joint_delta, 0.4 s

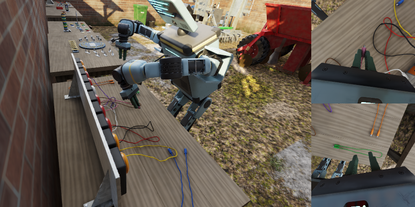R joints 135 74 -97 129 -81 92 -149, 385 -322 227, 8 2 -100, 42 -91 1, 32. L joints 126 16 -117 86 -68 94 9, 459 140 109, -33 34 -88, 81 58 -8, 12. Torso joints 424. Base. Camera 785 871 686, -43 -70 -57, -88 47 9

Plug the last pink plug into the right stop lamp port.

L530483564515447481290488 B500500500
